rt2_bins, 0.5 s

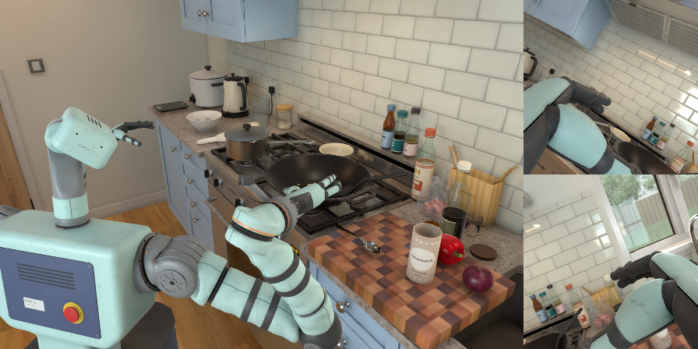R 199 -479 344, 96 13 -24, 20 -95 25, 81, tips 13 -10 103, 18 89 104, 3 90 105. L 443 48 331, 16 -98 -11, -96 -13 -24, 81, tips 13 10 103, 18 -89 104, 3 -89 105. Camera -519 -593 721, 86 26 -44, 27 -96 -3

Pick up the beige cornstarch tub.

0 141 94 114 138 152 105 0 128 128 128 128 128 128 128 128 128 128 128 128 128 128 128 0 128 128 128 128 128 128 128 128 128
